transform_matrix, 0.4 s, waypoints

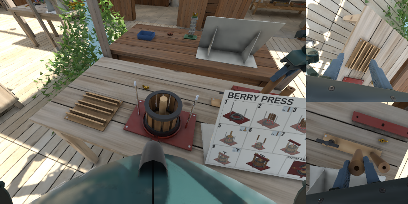R 522 -509 222, 20 4 -98, 19 -98 0, 28. L 335 459 302, 34 0 -94, 94 -3 34, 56. Base. Head 0 49. Camera 108 0 542, 66 0 -75, 0 -100 0
right matrix: 0.960 0.192 0.204 0.522 0.188 -0.981 0.039 -0.509 0.207 0.001 -0.978 0.222; gripper: 0.028
left matrix: 0.029 0.939 0.342 0.335 0.999 -0.033 0.004 0.459 0.015 0.342 -0.940 0.302; gripper: 0.056
base: 0.000 0.000 0.000
head: 0.000 0.848

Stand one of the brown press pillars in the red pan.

right matrix: 0.960 0.193 0.203 0.518 0.189 -0.981 0.038 -0.445 0.206 0.002 -0.978 0.280; gripper: 0.001
left matrix: 0.031 0.939 0.343 0.335 0.999 -0.034 0.004 0.459 0.016 0.342 -0.939 0.302
